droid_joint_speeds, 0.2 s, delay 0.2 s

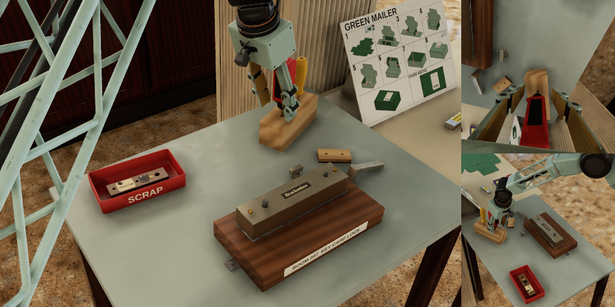R joints -39 56 71 -14 39 39, 877 631 118, 29 5 -95, -17 99 0, 76. Torso joints 152. Base. Camera 241 -161 778, 42 66 -63, 84 -54 0

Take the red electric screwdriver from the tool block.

[0.05, -0.03, -0.13, 0.20, 0.08, -0.62, 0.57, 0.000, 0.000, 0.000, 0.00]
